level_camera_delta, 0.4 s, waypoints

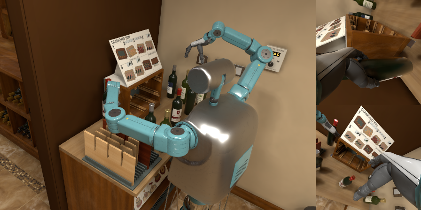R 266 502 1378, 0 100 0, -74 0 67, 96, tips 15 -12 123, 21 106 124, 4 106 125. L -231 791 1308, -54 79 27, -44 0 -90, 67, tips 15 -7 125, 22 -89 126, 5 -89 126. Base. Camera 1053, 5 52 85, 100 -10 0

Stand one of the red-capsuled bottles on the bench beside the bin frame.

R502500499500500500500 L473564519501488501485t500456489i498529496m500517498 B500500500
